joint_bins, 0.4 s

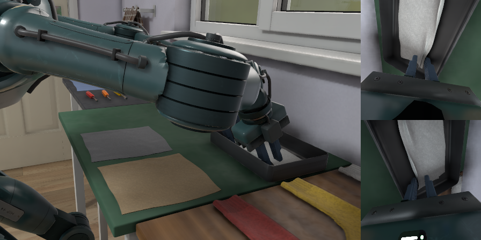R joints 79 45 -91 96 59 -64 -36, 575 -212 24, 46 2 -89, 88 7 46, 20. L joints 80 -2 -93 68 54 -77 -11, 567 -71 28, 47 3 -88, -88 -5 -47, 20. Torso joints 266. Base. Camera 130 -728 327, 37 87 -32, 92 -38 3

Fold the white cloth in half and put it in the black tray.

137 132 133 138 143 111 125 54 136 130 137 139 138 112 130 53 128 128 128 128
